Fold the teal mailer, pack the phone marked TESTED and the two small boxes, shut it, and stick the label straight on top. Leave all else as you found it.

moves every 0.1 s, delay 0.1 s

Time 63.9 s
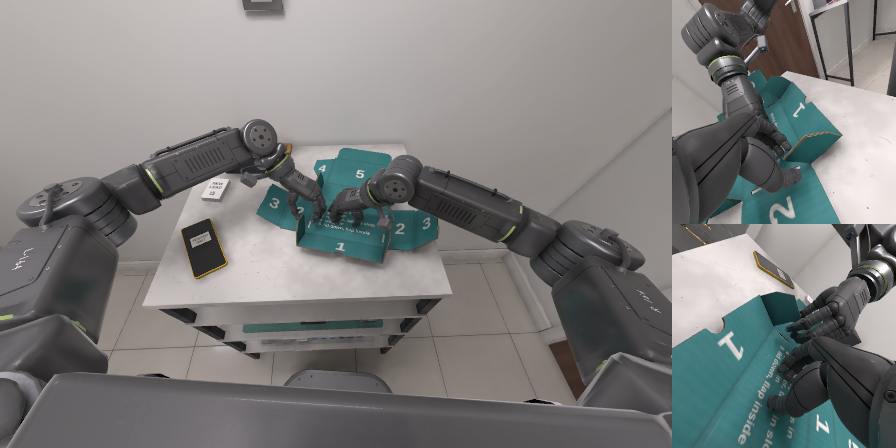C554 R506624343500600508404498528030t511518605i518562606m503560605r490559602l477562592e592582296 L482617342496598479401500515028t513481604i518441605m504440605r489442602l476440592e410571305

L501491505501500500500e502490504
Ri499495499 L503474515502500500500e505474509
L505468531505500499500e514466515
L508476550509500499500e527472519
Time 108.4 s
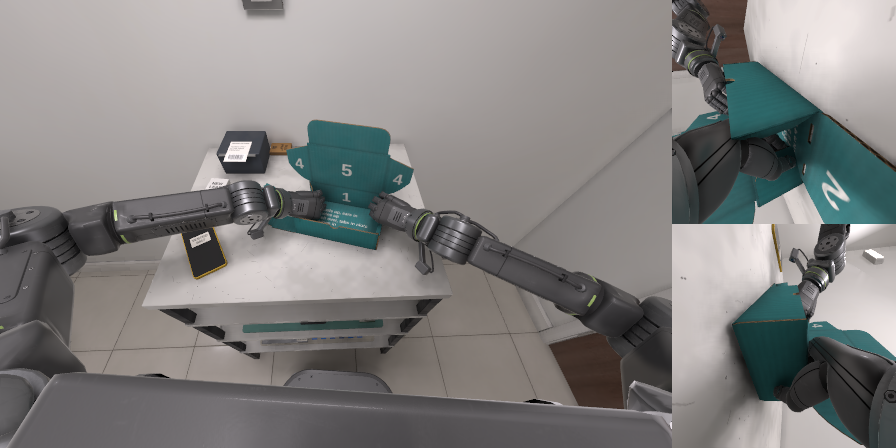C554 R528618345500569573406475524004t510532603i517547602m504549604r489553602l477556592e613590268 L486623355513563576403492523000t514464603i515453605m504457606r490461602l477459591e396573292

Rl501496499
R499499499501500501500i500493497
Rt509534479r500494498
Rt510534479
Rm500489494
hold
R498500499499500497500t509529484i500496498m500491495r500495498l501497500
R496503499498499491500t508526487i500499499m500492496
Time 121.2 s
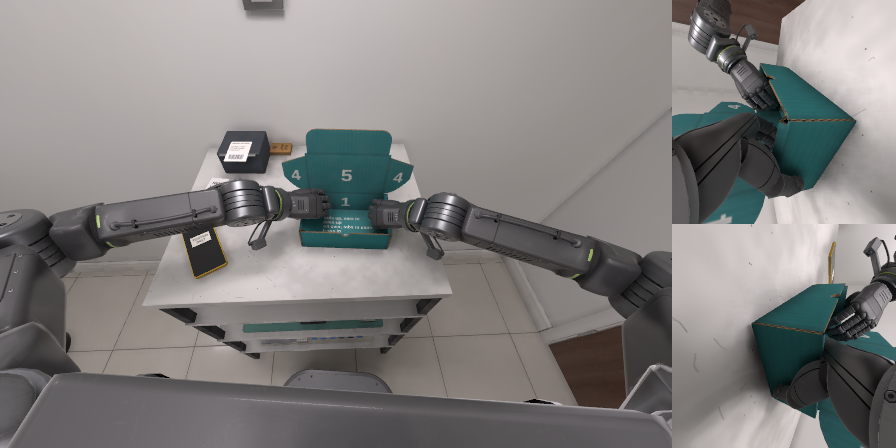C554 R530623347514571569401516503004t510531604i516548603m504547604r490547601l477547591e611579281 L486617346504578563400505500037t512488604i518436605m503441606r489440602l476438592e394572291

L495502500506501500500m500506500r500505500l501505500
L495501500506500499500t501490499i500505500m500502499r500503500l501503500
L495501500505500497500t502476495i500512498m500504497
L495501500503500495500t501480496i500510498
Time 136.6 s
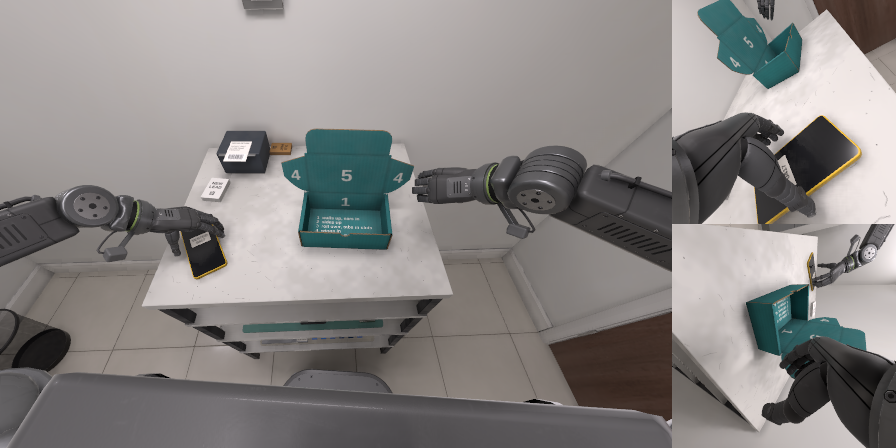C554 R553596342515570570402517503050t513508604i518570605m503571605r490571602l477572592e626561264 L422622325501600500415502447081t513510603i518411604m504411605r490410602l476412586e373553250

L500508500
hold
hold
hold
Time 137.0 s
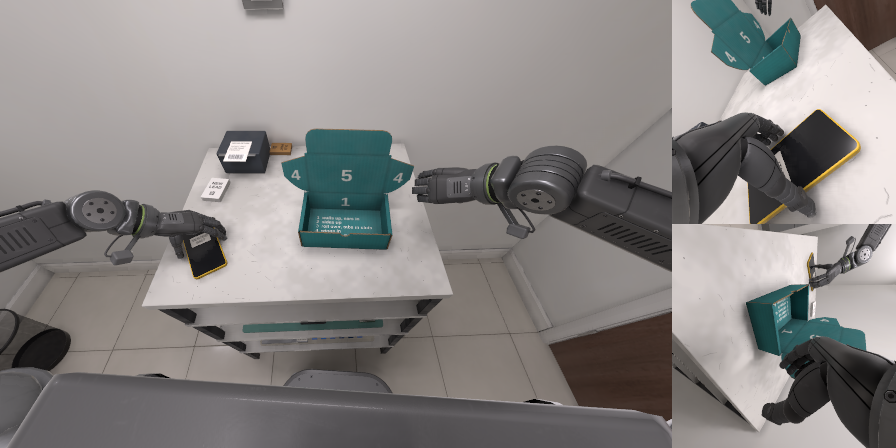C554 R553596342515570570402517503050t513508604i518570605m503571605r490571602l477572592e625561264 L422625325501600501415501447081t513510603i518411604m504411605r490410602l476412586e373554251

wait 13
Lt499491501i500509501m500505500r500505500l500503502
L500499499
Lt500492501i500508501r500505500l500503502
Lt500499500i500506500m500504500r500505500l500504502
Li500501500m500504500r500505500l500504502
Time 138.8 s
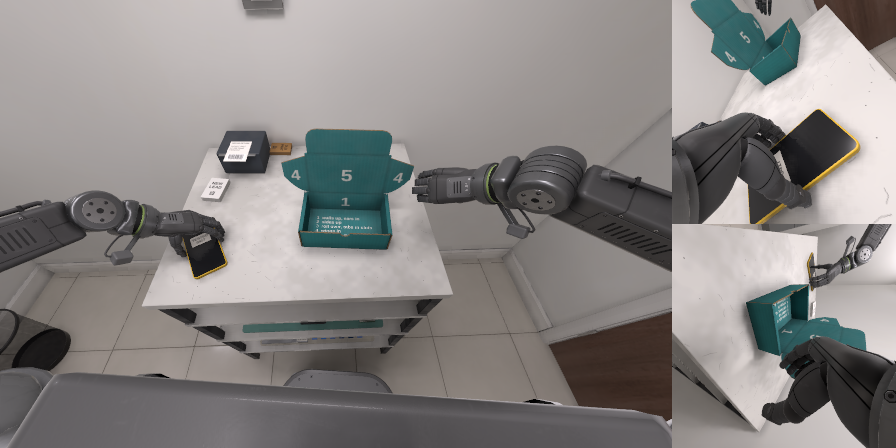C554 R553596342515570570402517503050t513508604i518570605m503571605r490571602l477572592e625561264 L422624325501600501415501447073t513503604i518419605m504415605r490415602l476415588e373554251

Lm500504500r500505500
Lm500505500r499505500l500503501
Lm500505500r500505500l500504502
Lm500501500r499500500
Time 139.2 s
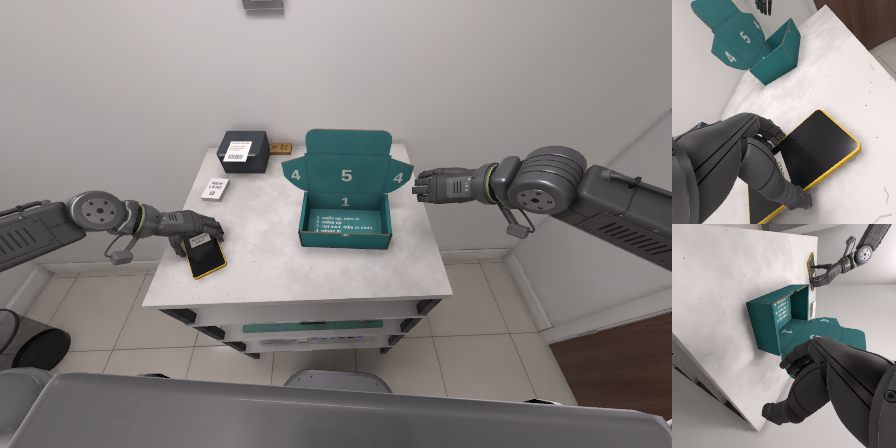C554 R553596342515570570402517503050t513508604i518570605m503571605r490571602l477572592e626561264 L422624325501600501415501447072t513505604i518420605m504420605r490421602l476420590e373554251

Lt500490502i500505501r500501500l500503501
Lt500482502i500509501m500502500r500502500
Lt500477501i499511501m500505500
Lt500479501r501504500
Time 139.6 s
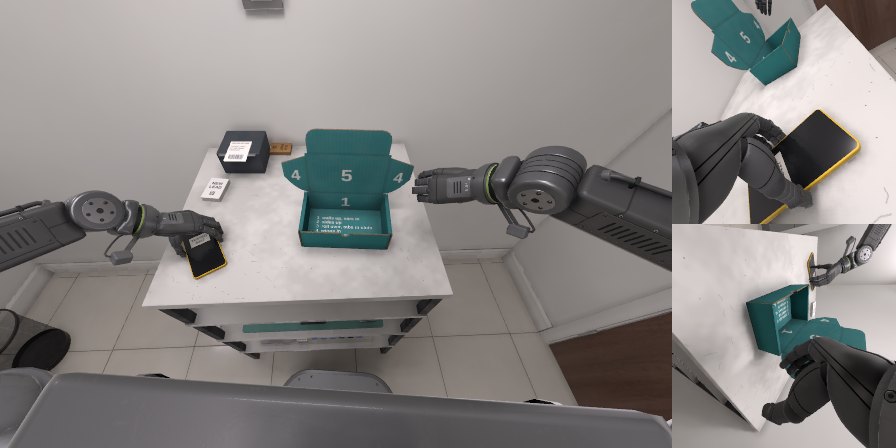C554 R553596342515570570402517503050t513508604i518570605m503571605r490571602l477572592e626561264 L422624325501600501415501447070t513503605i518421605m504420605r489421602l476424591e373554251

hold
L500494499i500512501m500506500
L500483499500499500500
L501468499500498500500t499480501
L503455499500497500500
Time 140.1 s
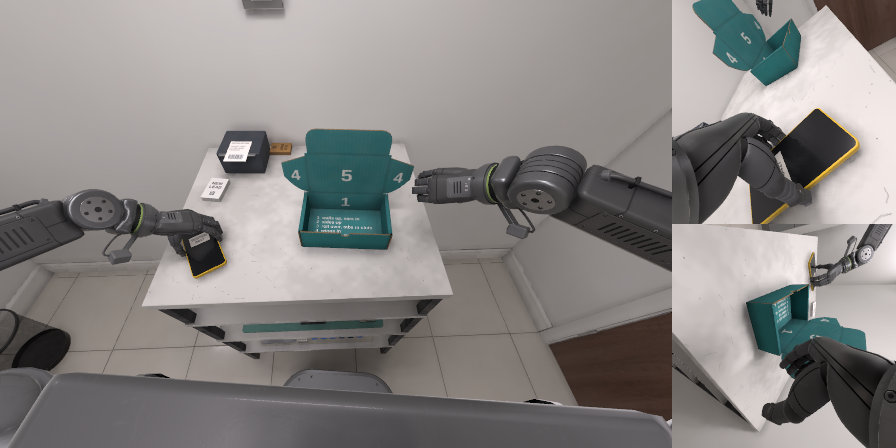C554 R553596342515570570402517503050t513508604i518570605m503571605r490571602l477572592e626561264 L422623325501600501415501447069t513502605i518421605m503420606r490422602l476424591e373554251

L516450501500492500500
L537454505500486500500
L556463509500485501500
L567473511501489502500t500480500r499504501e508510545
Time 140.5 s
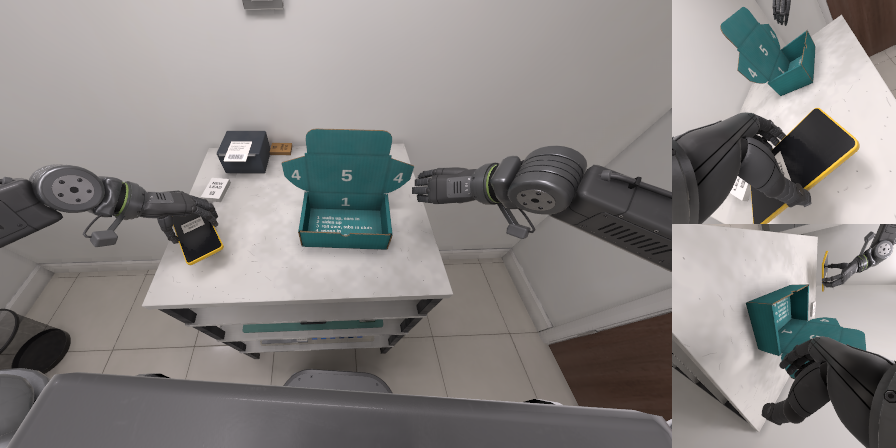C554 R553596342515570570402517503050t513508604i518570605m503571605r490571602l477572592e626561264 L427607326501600500420501440069t512502605i518421605m503420606r490423602l476424591e373552249

L571482511500491503500e515511558
L572490509499489504500
L572496506498484502500
L573500504498478500500
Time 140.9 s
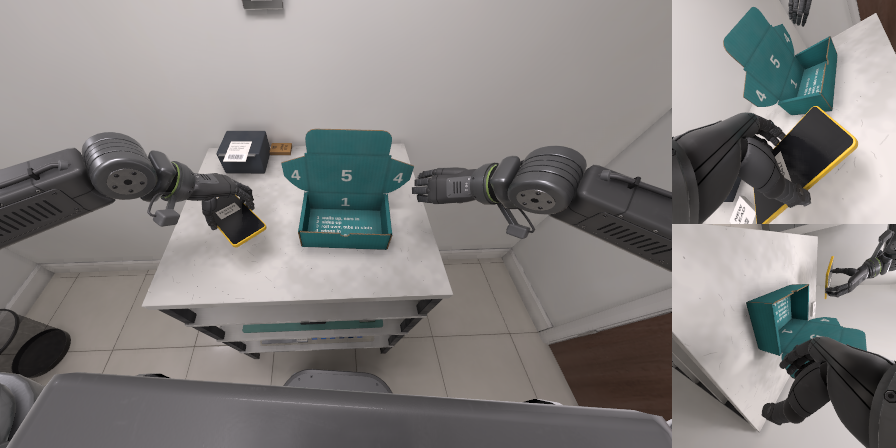C554 R553596342515570570402517503050t513508604i518570605m503571605r490571602l477572592e625561264 L450601330497600500428497430069t512502605i518420605m503420606r489425602l476424591e377555267

L573500502499474498500
L573499502500473496500e556504568
L573499504501473495500e563490565
L572499507502473496500e571478561
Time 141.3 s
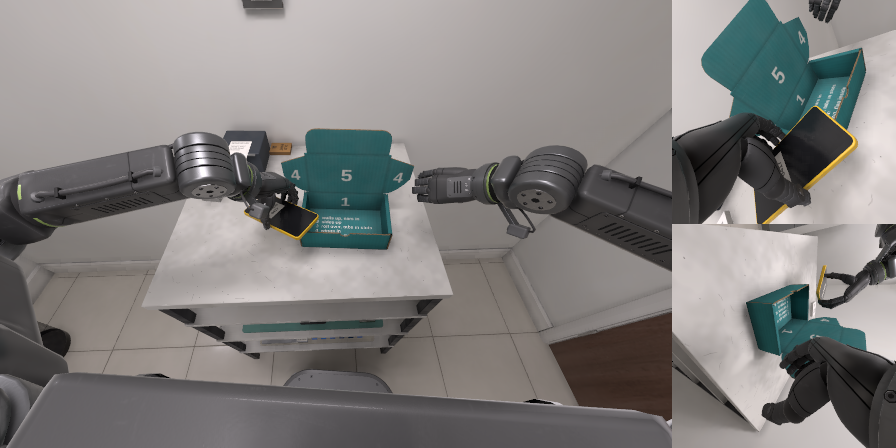C554 R553596342515570570402517503050t513508604i518570605m503571605r490571602l477572592e625561263 L474601332497600496450496413069t512502605i518420605m503420606r489425602l476424591e391560291

Re500497501 L570504512503471498500e583466556
L566509518504468500500e595451546
L551511519504471501500e585454531
L529506513503481501500e554469515
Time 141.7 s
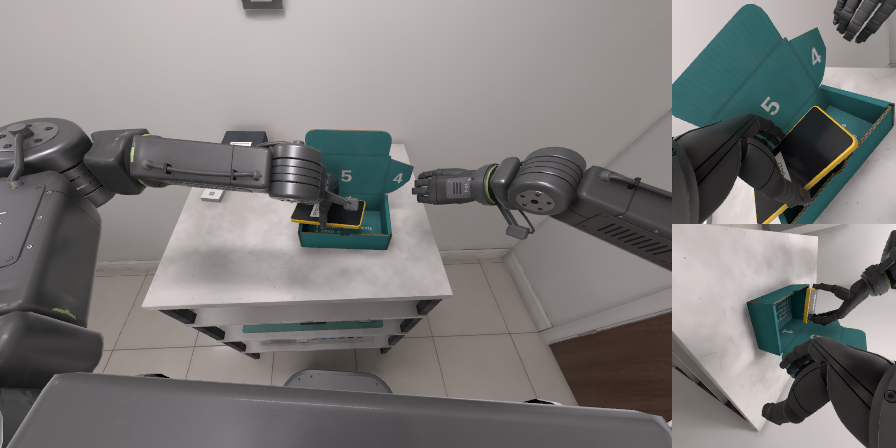C554 R553596342515570570402517503050t513508604i518570605m503571605r490571602l477572592e625560263 L499603336501600498482499402069t512502605i518420605m503420606r489425603l476424591e418549311

Le524486505
hold
hold
hold
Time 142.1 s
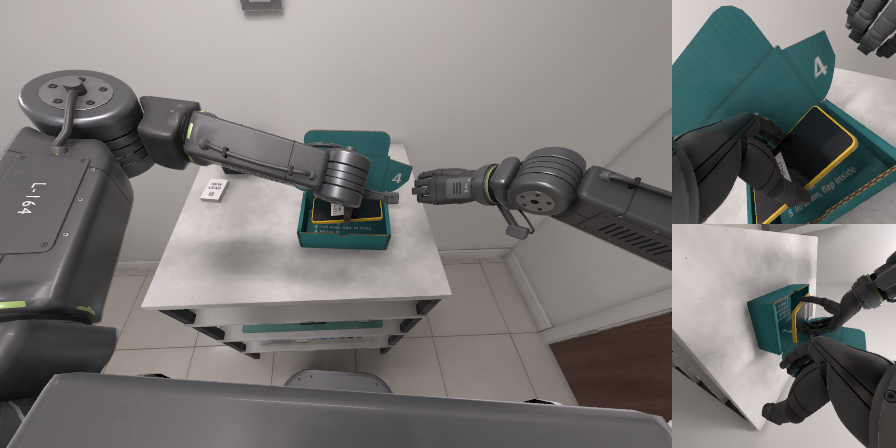C554 R553596342515570570402517503050t513508604i518570605m503571605r490571602l477572592e625560263 L506605340500600501498501400069t512502605i518420605m503420606r489425603l476424591e431542315

L499515500500506500500e500497499
L497531500500510500500e501495499
L496541500500509500500e505500501
L496541499r501501500e507510503
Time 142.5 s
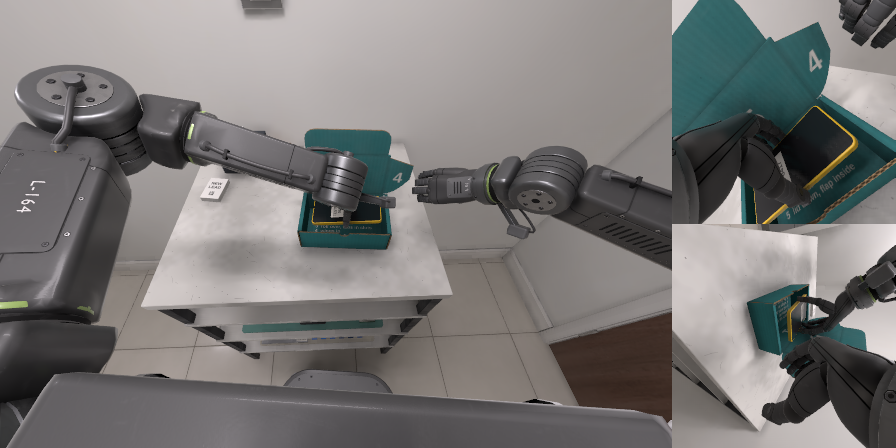C554 R553596342514570570402517503050t513508604i518570605m503571605r490571602l477572592e625560263 L506609340500600501493501400069t512502605i518420605m503420606r489425603l476424591e432540315

L498535499e507514503
L499527499
L499515499
hold
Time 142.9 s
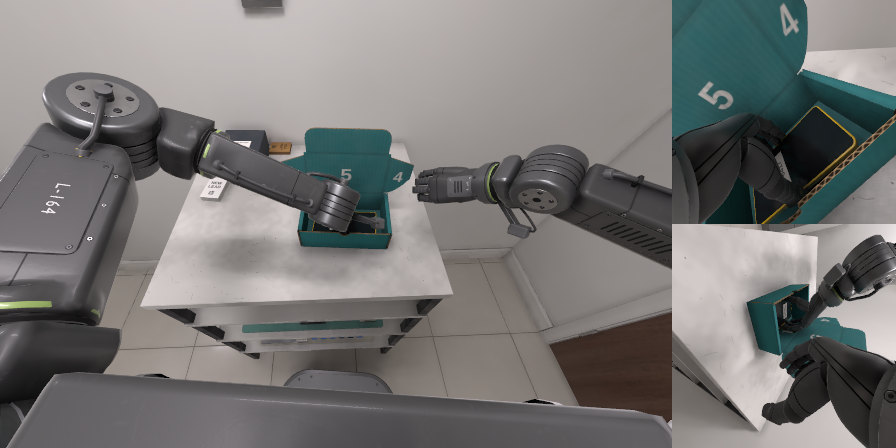C554 R553595342514570570402517503050t513508604i518570605m503571605r490571602l477572592e625560263 L505621340500600501489501401069t512502605i518420605m503420606r490425602l476424591e434543316

Lt501482501
Lt501486501i499509501m500505500r500501500
Lt501493501i499505500m500503500r500499500
hold
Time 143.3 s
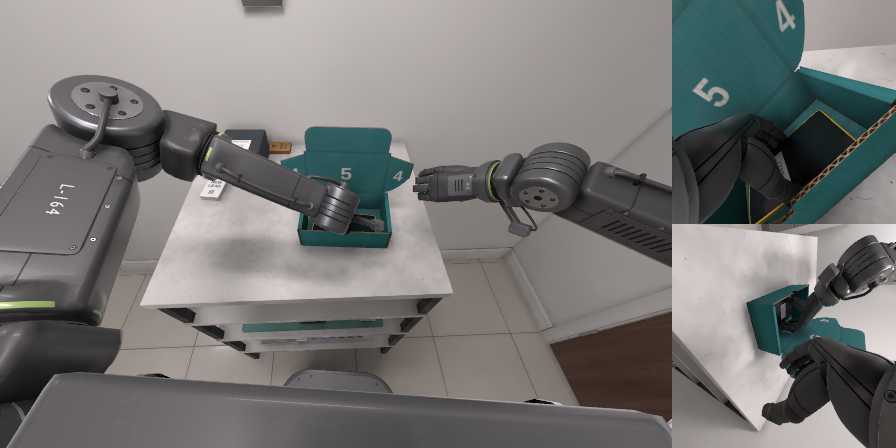C554 R553594342514570570402517503050t513508604i518570605m503571605r490571602l477572592e625560264 L506622341500600502489502401068t512501605i518421606m503420605r490425602l476424591e435544316

L499499500500500500500
hold
Li500505501
Lt500492501m501502500
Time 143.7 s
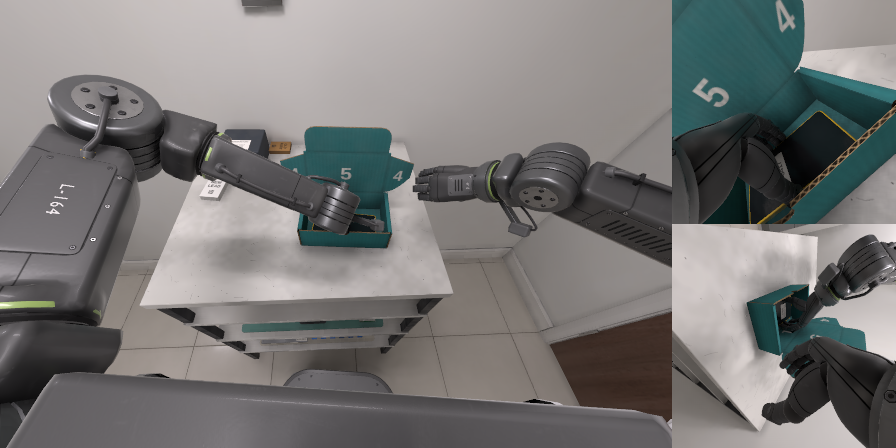C554 R553595342514570570402517503050t513508604i518570605m503571605r490571602l477572592e625560264 L506621341500600503489503401069t512502605i517421605m503421605r490424602l476424591e435544316

hold
L499499499500500500500
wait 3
Lt500493501i500504500
L499502499499500500500t500498500i500501500m500501500
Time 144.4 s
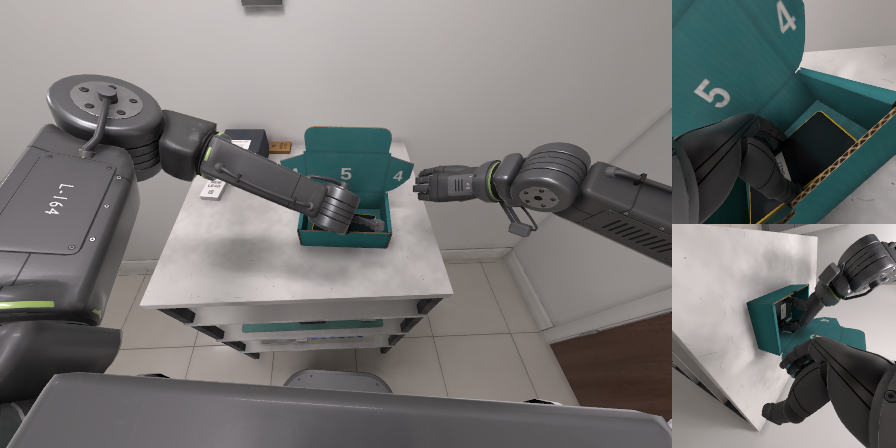C554 R553594342514570570402517503050t513508604i518570605m503571605r490571602l477572592e625560264 L506621341500600503489503401067t512502605i517422606m504421605r490424602l476424591e434544316

L499504498498500500500t500501500i500499500m500499500
L498505498t500502500i500498500m500498500r500498500l500499500
Lt500502500i500497500m500498500r500497500l500498499
Lt500503500i500497500m500497500r500497500l500497499
Lt500505499i500495500m500494500r500493500l500495498
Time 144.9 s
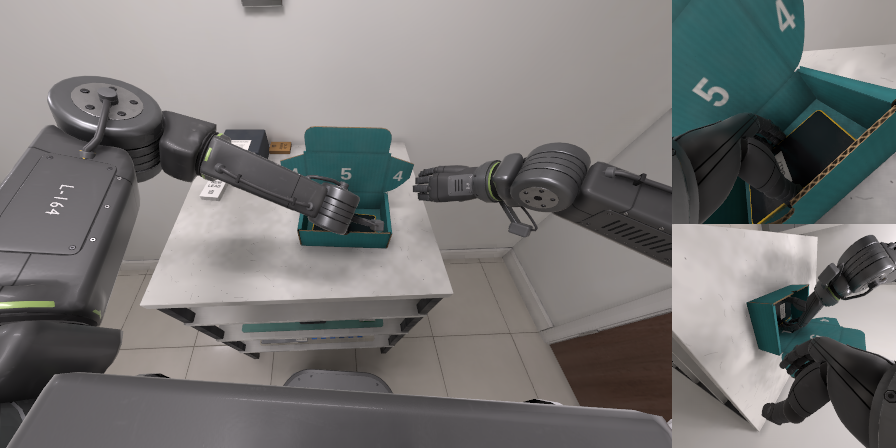C554 R553595342514570570402517503050t513508604i518570605m503571605r490571602l477572592e625560264 L505622341500600502489502401073t512504605i517419605m504418605r490422602l476423591e434544316

L499502499i500495499m500494500r500491500l500493497
Li500496500m499495500r499491499l500493496
Li500499500r499494499l500495497
Lr500498500
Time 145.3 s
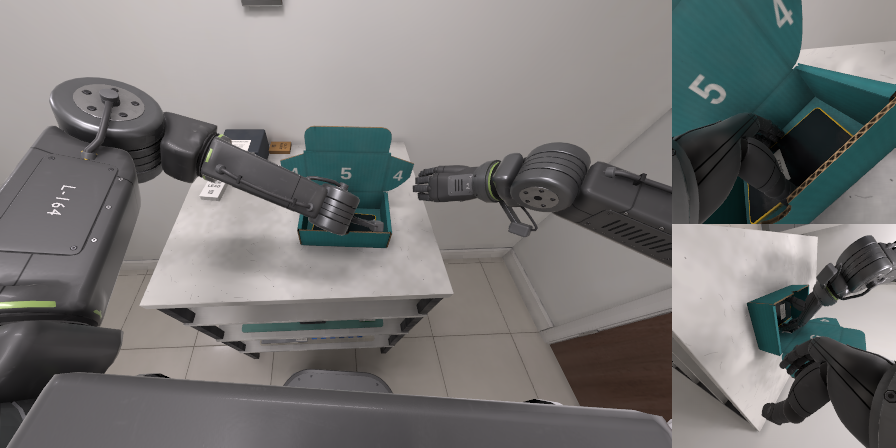C554 R553595342514570570402517503050t513508604i518570605m503571605r490571602l477572592e625560263 L505622340500600501489501401081t512508604i518413605m504413605r490414602l477417588e434545316

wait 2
Lr500501500
L499499499t501501500
L499491499500501500500
L499480499
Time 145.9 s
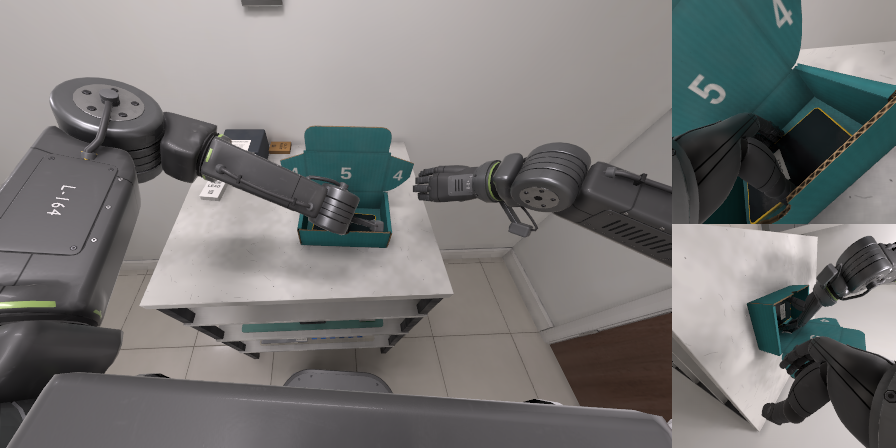C554 R553594342514570570402517503050t513508604i518570605m503571605r490571602l477572592e625560263 L505622340500600501489501401081t512508604i517413605m503412605r490412602l477416588e434545316

L498466499501503501500
L496456499502505501500e489470493
L481453499504510502500e473467487
L465454497505517504500e455466478
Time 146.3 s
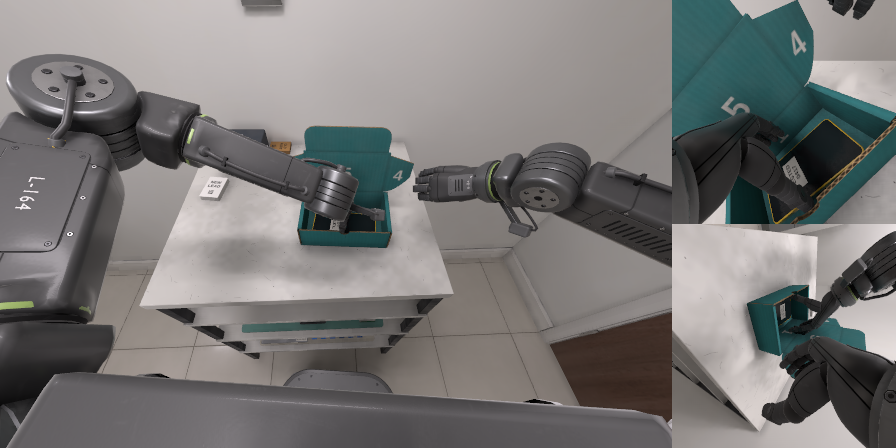C554 R553595342514570570402517503050t513508604i518570605m503571605r490571602l477572592e625560263 L505611340499600503484502401081t513508604i517413605m503412605r490412602l477416588e432539314

L458453486502522506500m500501500e446465470
L461451472497526508500e449463464
R499499499 L463448465493529510500
L460449466492531511500
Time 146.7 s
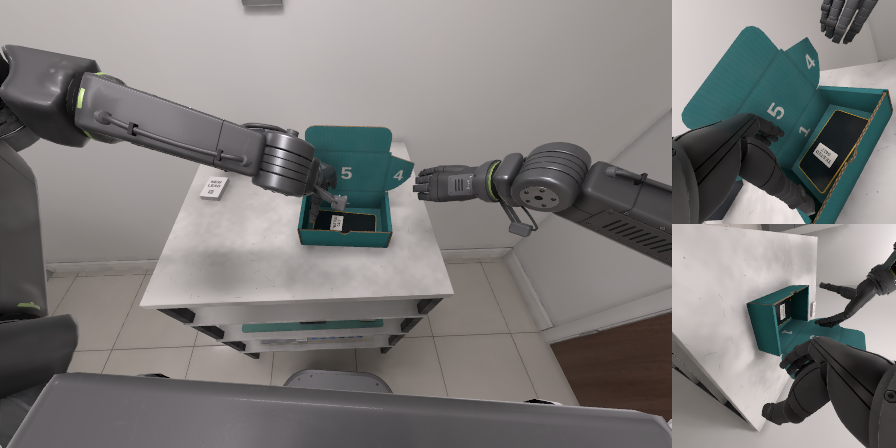C554 R553594342514570570402517503050t513508604i518570605m503571605r490571602l477572592e626559263 L492594335493600505459501409081t513509604i518413605m503412605r490412602l477416588e416526305

L451457480493533511500
L442467497495533509500
L436482515498530506500
L434496529500526503500
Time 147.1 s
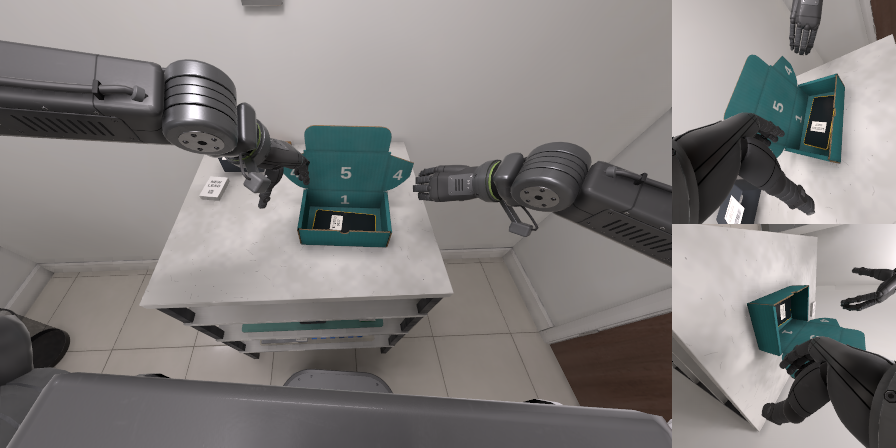C554 R553594342514570570402517503050t513508604i518570605m503571605r490571602l477572592e625560264 L474580329482598502429489431081t513509604i517413605m503412605r490412602l477416588e398521289

L435508537502522499500e467534473
L437515540504519497500e474532477
L438520540507519495500e480531481
L439523540510519494500e484530484
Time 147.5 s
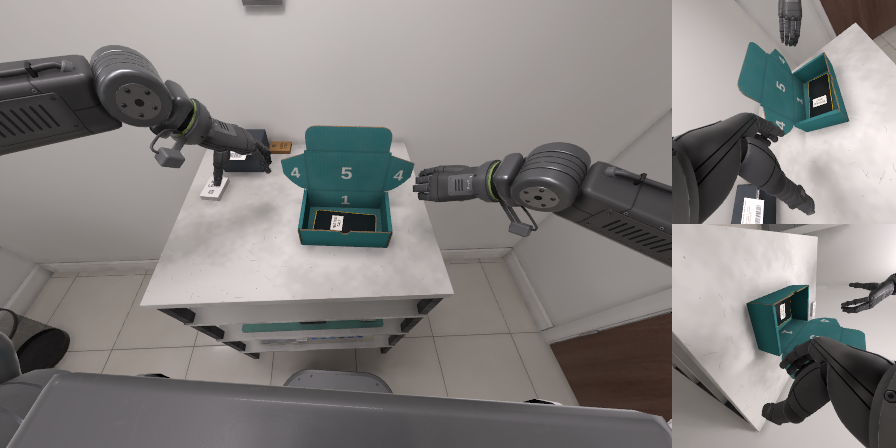C554 R553594342514570570402517503050t513508604i518570605m503571605r490571602l477572592e626560264 L453583342486599509413492451081t513509604i517413605m503412605r490412602l477416588e385532278

L440526540512521493500e490527491
L441530540515522493500
L445536540518524495500
L450542538520525498500
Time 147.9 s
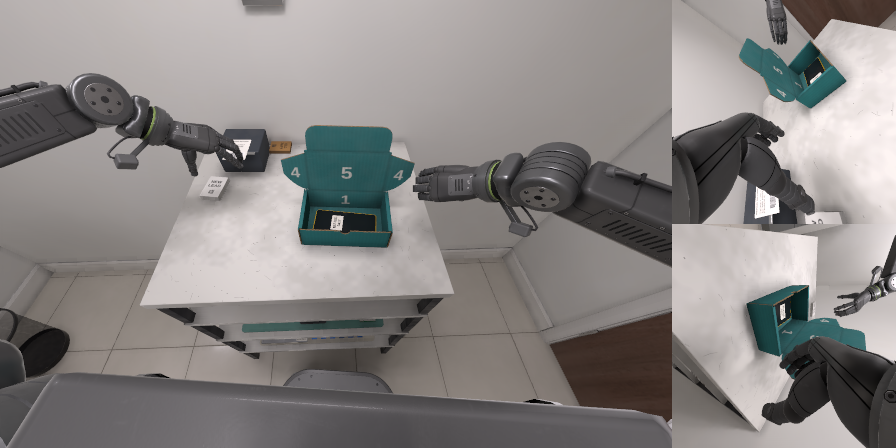C554 R553594342515570570402517503050t513508604i518570605m503571605r490571602l477572592e626560264 L433592356499597524404505474081t513509604i517413605m503412605r490412602l477416588e381542274

L456548536521525501500
L463552533521523504500
L476540523516517504500
L489522512
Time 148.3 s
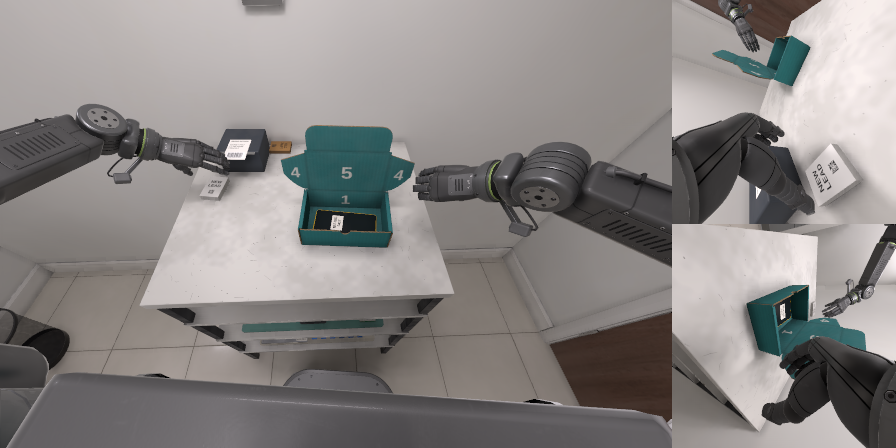C554 R553594342515570570402517503050t513508604i518570605m503571605r490571602l477572592e626559263 L418608369508589545400507504081t513509604i517413605m503412605r490412602l477416588e383551280

hold
hold
L501499499501500500500
hold
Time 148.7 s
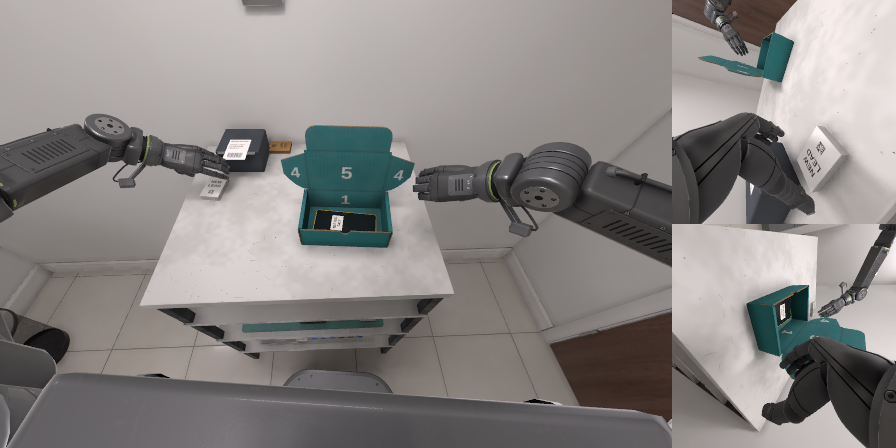C554 R553594342515570570402517503050t513508604i518570605m503571605r490571602l477572592e626559263 L416612371509587549401505509081t513509604i517413605m503412605r490412602l477416588e385555283

hold
hold
Re500495500 L500509499t500495501i500505501m500505500r500505500l500501501e503500503
L501518499t500493502i500503501m500501500e505506505
